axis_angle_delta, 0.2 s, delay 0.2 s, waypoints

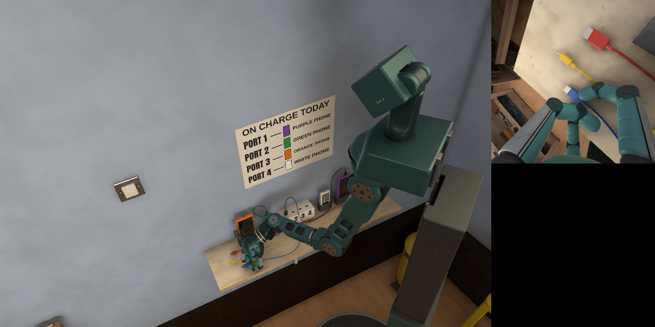R 501 124 6, 21 36 -91, -45 -79 -42, 27, tips 0 29 106, 16 9 136, -14 8 136. Base. Camera -116 713 1285, 51 -57 -65, -81 -58 -12

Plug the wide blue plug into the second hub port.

position: -0.8 -0.6 4.0; rotation: 0.41 0.90 0.14 0.4; gripper: 1.1; thumb: 0.0 0.0 0.0; index: -1.3 -0.8 -0.9; middle: 1.3 -0.7 -0.9
